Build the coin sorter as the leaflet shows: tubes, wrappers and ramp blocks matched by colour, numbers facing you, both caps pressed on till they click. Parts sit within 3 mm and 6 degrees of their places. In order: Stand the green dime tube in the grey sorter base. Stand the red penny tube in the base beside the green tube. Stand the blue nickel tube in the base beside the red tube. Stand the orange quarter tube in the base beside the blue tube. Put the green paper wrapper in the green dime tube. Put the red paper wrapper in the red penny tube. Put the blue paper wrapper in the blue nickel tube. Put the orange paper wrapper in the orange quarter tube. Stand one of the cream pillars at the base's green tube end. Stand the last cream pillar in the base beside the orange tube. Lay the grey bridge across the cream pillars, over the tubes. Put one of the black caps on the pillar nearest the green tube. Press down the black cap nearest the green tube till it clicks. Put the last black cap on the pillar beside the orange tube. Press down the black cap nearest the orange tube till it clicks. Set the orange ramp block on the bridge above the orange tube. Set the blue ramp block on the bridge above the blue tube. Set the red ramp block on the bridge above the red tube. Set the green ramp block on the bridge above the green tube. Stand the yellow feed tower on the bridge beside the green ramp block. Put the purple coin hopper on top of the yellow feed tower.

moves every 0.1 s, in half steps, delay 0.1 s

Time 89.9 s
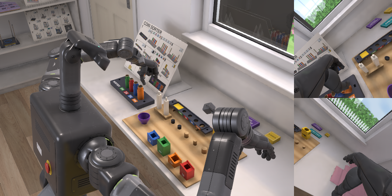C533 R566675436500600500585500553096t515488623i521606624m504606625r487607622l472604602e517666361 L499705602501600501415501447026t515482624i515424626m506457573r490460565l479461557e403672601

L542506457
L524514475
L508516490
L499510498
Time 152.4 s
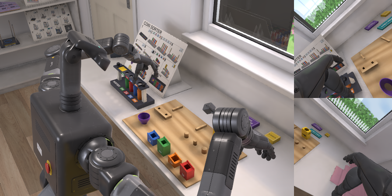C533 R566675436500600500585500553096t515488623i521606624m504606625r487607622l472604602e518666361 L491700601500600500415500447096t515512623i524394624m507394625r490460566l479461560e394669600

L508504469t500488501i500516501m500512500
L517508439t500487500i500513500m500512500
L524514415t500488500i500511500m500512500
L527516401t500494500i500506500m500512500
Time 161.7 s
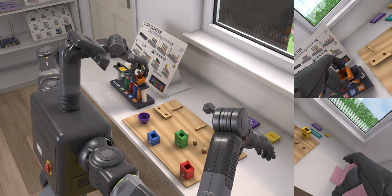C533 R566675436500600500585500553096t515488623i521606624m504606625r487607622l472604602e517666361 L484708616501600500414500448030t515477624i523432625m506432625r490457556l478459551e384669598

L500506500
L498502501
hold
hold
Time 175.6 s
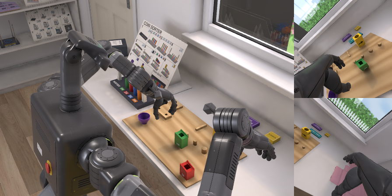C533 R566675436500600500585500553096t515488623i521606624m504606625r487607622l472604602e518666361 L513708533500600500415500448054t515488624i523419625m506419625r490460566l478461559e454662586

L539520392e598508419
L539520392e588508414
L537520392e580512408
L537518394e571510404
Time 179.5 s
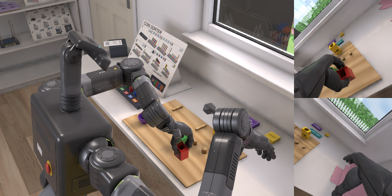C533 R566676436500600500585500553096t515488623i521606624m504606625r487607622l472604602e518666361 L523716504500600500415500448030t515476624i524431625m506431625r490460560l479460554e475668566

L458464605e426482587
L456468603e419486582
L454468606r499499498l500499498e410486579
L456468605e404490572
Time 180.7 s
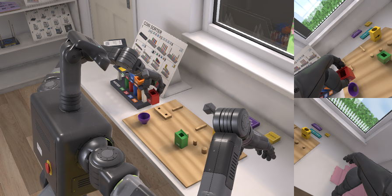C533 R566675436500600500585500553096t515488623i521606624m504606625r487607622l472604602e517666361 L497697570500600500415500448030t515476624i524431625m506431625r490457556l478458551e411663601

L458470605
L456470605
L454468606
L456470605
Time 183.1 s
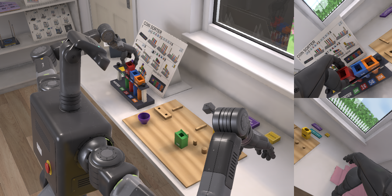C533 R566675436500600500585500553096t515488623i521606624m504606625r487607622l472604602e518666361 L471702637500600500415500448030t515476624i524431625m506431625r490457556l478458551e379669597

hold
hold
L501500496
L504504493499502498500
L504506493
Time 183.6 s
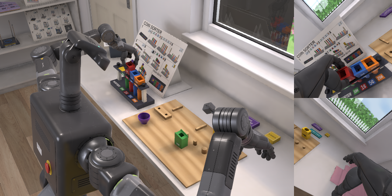C533 R566675436500600500585500553096t515488623i521606624m504606625r487607622l472604602e518666361 L472702636500600500415500448030t515476624i524431625m506431625r490457556l478458551e379669597

L501506496
L499506498
L499508498
L499510498
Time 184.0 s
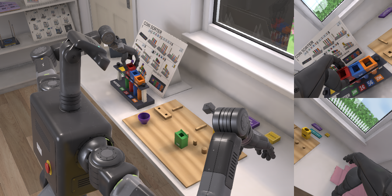C533 R566675436500600500585500553096t515488623i521606624m504606625r487607622l472604602e518666361 L472704635501600500414500448030t515476624i524431625m506431625r490457556l478458551e379669596

L499510498
L500508500
hold
hold
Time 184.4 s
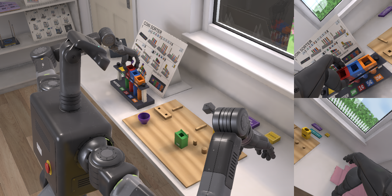C533 R566675436500600500585500553096t515488623i521606624m504606625r487607622l472604602e518666361 L472706635501600500414500448030t515476624i524431625m506431625r490457556l478458551e379669596

hold
L499500498t502484496i499508498m500508497
Lt501500500i500501500m500501500
Lt500501500i500499500m500499500
Lt500501500i500498500m500498500
L498500501t500501500i500497500m500497500
L498494501t500502500i500497500m500497500
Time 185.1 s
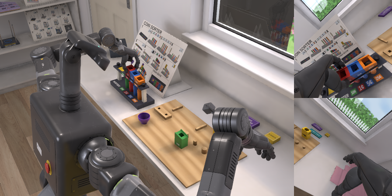C533 R566675436500600500585500553096t515488623i521606624m504606625r487607622l472604602e518666361 L472706635501600500414500448035t515479625i524429625m506429625r490457556l478458551e379669596

L500476500t500507500i500492500m500492500r500502504l500501503e502492501
L501456498t500509500i500491500m500491500e505486503
L502434491t500507500r500502507l501502506
L505424482t500503500r500500504
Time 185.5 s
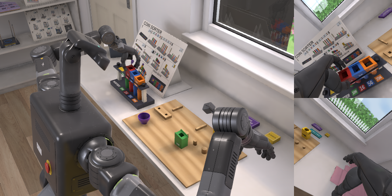C533 R566675436500600500585500553096t515488623i521606624m504606625r487607622l472604602e518666361 L473698635501600500414500448052t515487625i524420625m506420625r490459560l478460554e380667597

L512442461r500500504l500500503
L519472441r500500502l500500502
L525498418r500500502l500500502
L531512400r500500502
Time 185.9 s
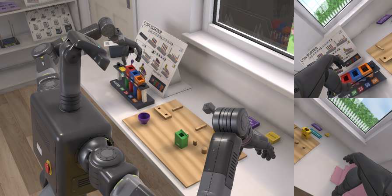C533 R566675436500600500585500553096t515488623i521606624m504606625r487607622l472604602e518666361 L475691626501600500414501448054t515488625i524419625m506419625r490459564l478460558e381666597

L534520389
L536522389r500501501
L536520389
L534520391e542494511
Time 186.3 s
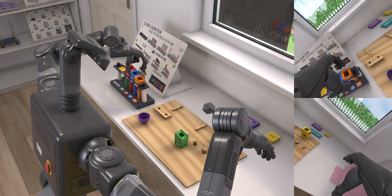C533 R566675436500600500585500553096t515488623i521606624m504606625r487607622l472604602e518666361 L483695603501600500414501448054t515488625i524419625m506419625r490460566l478460559e386667599

L534522391
L534520391l500501501
L534522389
L536520389500498500500
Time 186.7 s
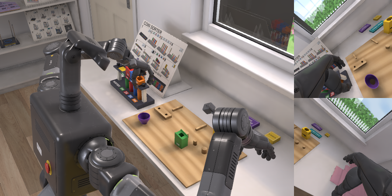C533 R566675436500600500585500553096t515488623i521606624m504606625r487607622l472604602e517666361 L490700581501600500414501448054t515488625i524419625m506419625r490460566l478461560e399666601

L536520389e606496502
L534520391e612494494
L534520391e620498484
L534522391e626502474
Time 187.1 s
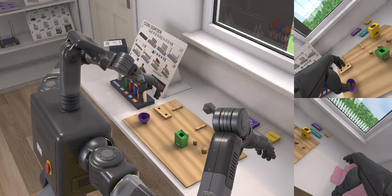C533 R566675436500600500585500553096t515488623i521606624m504606625r487607622l472604602e518666361 L497704558501600500415501447054t515488625i524419625m506419625r490460566l478461560e423666600

L534520389e627502463
L533520392e624504452
L533520394e620506440
L531524400e607510436
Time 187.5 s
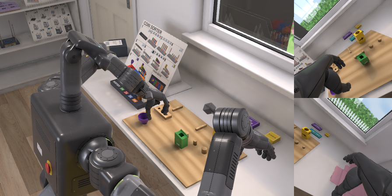C533 R566675436500600500585500553096t515488623i521606624m504606625r487607622l472604602e518666361 L505709535501600500415501447054t515488625i524419625m506419625r490460566l478461560e449667590

L522532421
L514542446498500501500
L505540474
L500528492
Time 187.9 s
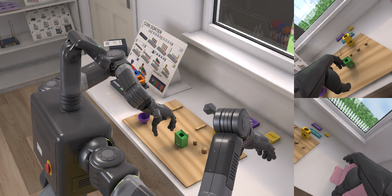C533 R566676436500600500585500553096t515488623i521606624m504606625r487607622l472604602e518666361 L509717520500600500415500447054t515488625i524419625m506419625r490460566l478461560e461671581

L498514501
hold
hold
hold
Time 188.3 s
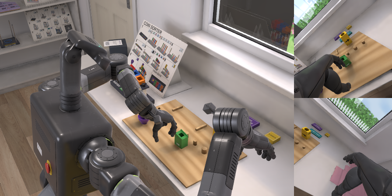C533 R566675436500600500585500553096t515488623i521606624m504606625r487607622l472604602e517666361 L509720519500600500415500447054t515488625i524419625m506419625r490460566l478461560e461673581

hold
hold
L497498503
hold
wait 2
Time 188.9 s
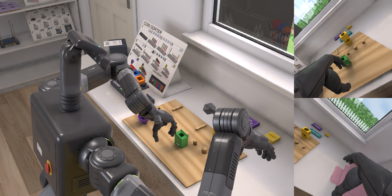C533 R566675436500600500585500553096t515488623i521606624m504606625r487607622l472604602e517666361 L509720520500600500415500447054t515488625i524419625m506419625r490460566l478461560e460673581

L513494509
L531488521500498500500
L553480535500492500500
L568478544502490499500e505482496
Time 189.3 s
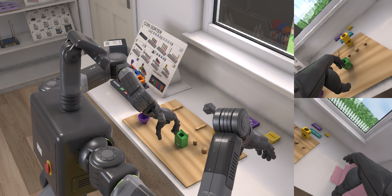C533 R566675436500600500585500553096t515488623i521606624m504606625r487607622l472604602e517666361 L516718524500600500416500445054t515488625i524419625m506419625r490460566l478461560e460672582

L565488540502490499500e507486496
L555502535499492498500e507498494
L533514522499494498500
L513518511
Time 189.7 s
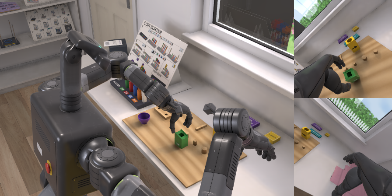C533 R566675436500600500585500553096t515488623i521606624m504606625r487607622l472604602e518666361 L528718530500600500420500441054t515488625i524419625m506419625r490460566l478461560e461671581

L501512502
L498504501
hold
hold
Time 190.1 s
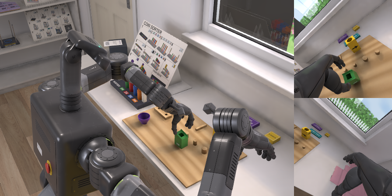C533 R566675436500600500585500553096t515488623i521606624m504606625r487607622l472604602e517666361 L528720531500600500420500440054t515488625i524419625m506419625r490460566l478461560e461672581

hold
L496508501t500495500i500505500m500505500
L496520499
L498532499t500495500i500505500m500505500
L498538501t500496500i500505500m500505500
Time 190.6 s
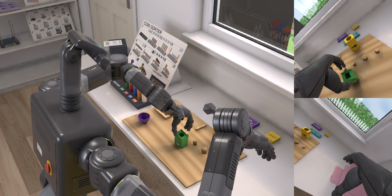C533 R566675436500600500585500553096t515488623i521606624m504606625r487607622l472604602e517666361 L528724531500600500420500440044t515484625i524424625m506424625r490460566l478461560e461674581

L498534501t500496500i500505500m500505500
L498524501t500496500i500505500m500505500
L498512501t500495500i500505500m500505500
Lt500495500i500505500m500505500
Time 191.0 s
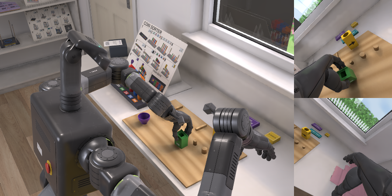C533 R566675436500600500585500553096t515488623i521606624m504606625r487607622l472604602e517666361 L528729531500600500420500440034t515479625i524430625m506430625r490460566l478461560e461678580

Lt499500500i500502500m500501500
Lt500489498i499505499m500505498r500500499l501499499
Lt502476493i498510497m500510496r500500497l501500497
L496496501t503467489i498515495m499514494l501500497
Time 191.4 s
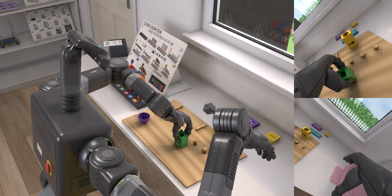C533 R566675436500600500585500553096t515488623i521606624m504606625r487607622l472604602e517666361 L528730531500600500420500440030t515477624i523431625m506431625r490460564l479461558e461678580

L494480508r500500497l501500497
L488462518i498516495m499516494r500500497l501500497e487474514
L476448542r500500497e465464532
L462442566r500500497l500500498e440464547
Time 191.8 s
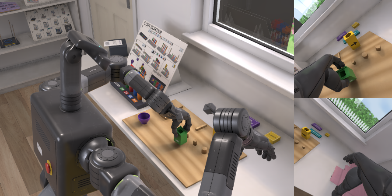C533 R566675436500600500585500553096t515488623i521606624m504606625r487607622l472604602e517666361 L526723535500600500420500440030t515477624i523432625m506432625r490460561l479461555e458673584

L453444585500502500500r500500497l500500498e420470555
L449448593e407474554
L445452596500502500500r500499498l500499498e401478548
L445456594e397482541
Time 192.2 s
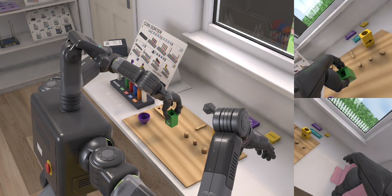C533 R566675436500600500585500553096t515488623i521606624m504606625r487607622l472604602e518666361 L516713553501600500419501441030t515477624i523432625m506432625r491460558l479461553e439668595

L445458596500502500500e395484533
L447460593501504502500r499499499l500499499e395486527
L447458595e403488516
L447458595500502500500e403492510
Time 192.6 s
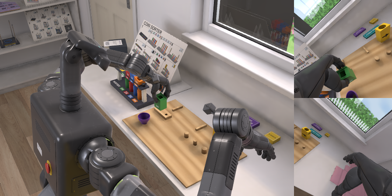C533 R566675436500600500585500553096t515488623i521606624m504606625r487607622l472604602e517666361 L504704576500600500418500443030t515477624i523432625m506432625r490459557l478459551e417665601

L445458596500502500500r500498499l500499499e406496505
L445460596500502500500e413494499
L447458595500502500500
L445456596500502500500
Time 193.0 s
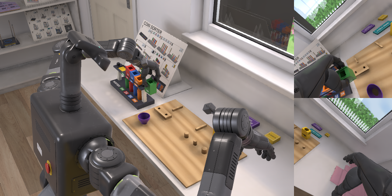C533 R566675436500600500585500553096t515488623i521606624m504606625r487607622l472604602e517666361 L495696593500600500417500444030t515477624i523432625m506432625r490457556l478458551e399664601

L445460596500502500500
L445458596500502500500
L447458593
L447456595502502499500
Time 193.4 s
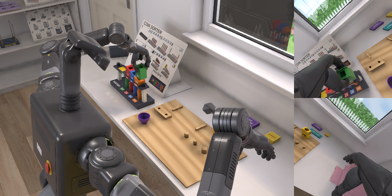C533 R566675436500600500585500553096t515488623i521606624m504606625r487607622l472604602e517666361 L483688613500600500416500445030t515477624i523432625m506432625r490457556l478458551e388664599

L447460595
L445466596500502500500
L446478598500502500500
L449494593
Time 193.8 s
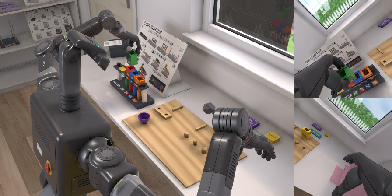C533 R566675436500600500585500553096t515488623i521606624m504606625r487607622l472604602e517666361 L473681634500600500415500447030t515477624i523432625m506432625r490457556l478458551e384664598

L458526576
L469552554
L481568530
L492568510
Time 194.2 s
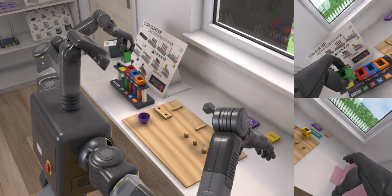C533 R566675436500600500585500553096t515488623i521606624m504606625r487607622l472604602e517666361 L466691646500600500415500447030t515477624i523432625m506432625r490457556l478458551e381666597

L498552499t501469489
L499532498
L499514498
hold
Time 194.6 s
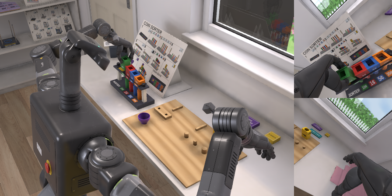C533 R566675436500600500585500553096t515488623i521606624m504606625r487607622l472604602e517666361 L466699646500600500415500447030t514476624i523432625m506431625r490457556l478458551e379668596

L499498498500502500500
hold
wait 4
L501496498
hold
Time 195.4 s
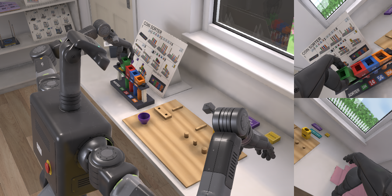C533 R566675436500600500585500553096t515488623i521606624m504606625r487607622l472604602e517666361 L466699646500600500415500448030t514476624i523432625m506431625r490457556l478458551e379668596

L501496498
hold
L499498498t503469489
L499498498
L499500496
L502502493501498498500
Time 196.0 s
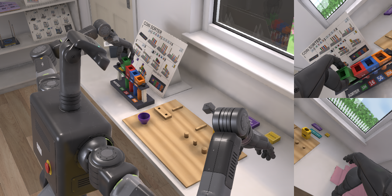C533 R566675436500600500585500553096t515488623i521606624m504606625r487607622l472604602e517666361 L466699646500600500415500448030t514476624i523432625m506431625r490457556l478458551e379668596

L502506491
L502506493
L501506496
L501508498
